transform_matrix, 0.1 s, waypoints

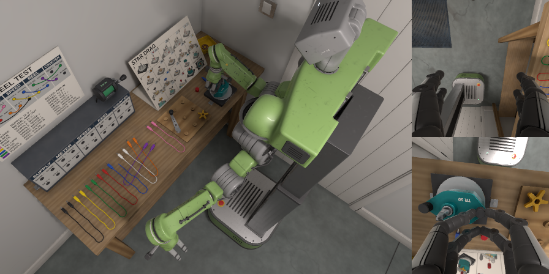R 481 -159 82, 1 0 -100, -13 99 0, 12, tips 18 -14 146, 18 14 146, -18 5 143, -18 -6 143. L 151 567 152, 1 -1 -100, 100 0 1, 126, tips 18 74 147, 18 -74 147, -18 -74 147, -18 74 147. Base. Camera -26 639 1309, 26 -39 -88, -79 -62 4
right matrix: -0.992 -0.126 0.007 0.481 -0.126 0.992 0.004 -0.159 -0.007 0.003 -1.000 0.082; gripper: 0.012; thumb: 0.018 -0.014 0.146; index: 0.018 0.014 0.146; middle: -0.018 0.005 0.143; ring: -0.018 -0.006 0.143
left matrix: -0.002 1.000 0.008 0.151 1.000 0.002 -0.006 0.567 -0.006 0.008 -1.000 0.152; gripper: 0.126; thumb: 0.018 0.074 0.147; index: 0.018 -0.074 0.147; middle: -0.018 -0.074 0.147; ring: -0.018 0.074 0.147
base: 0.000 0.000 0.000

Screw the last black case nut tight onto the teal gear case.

right matrix: -0.996 0.085 0.002 0.481 0.085 0.996 0.002 -0.162 -0.002 0.003 -1.000 0.082; gripper: 0.000; thumb: 0.019 0.004 0.138; index: 0.017 -0.007 0.136; middle: -0.018 -0.010 0.135; ring: -0.018 0.008 0.135
left matrix: 0.008 1.000 -0.001 0.151 1.000 -0.008 -0.002 0.567 -0.002 -0.001 -1.000 0.152
